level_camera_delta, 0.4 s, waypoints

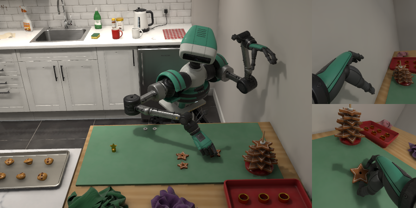R 252 1071 1406, 38 91 17, 41 0 -91, 31, tips 16 15 108, 16 79 108, 6 44 75, -10 40 66, -21 39 59. L 527 702 1647, 5 77 -64, -61 53 59, 96, tips 15 12 123, 21 -106 124, 4 -106 125, -12 -107 122, -28 -104 102. Base. Camera 1093, -1 49 87, 100 3 0

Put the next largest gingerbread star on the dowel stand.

R502516498500500500500t500500500i500500499m500500500r500500500l500500500 Lt500500500 B500500500
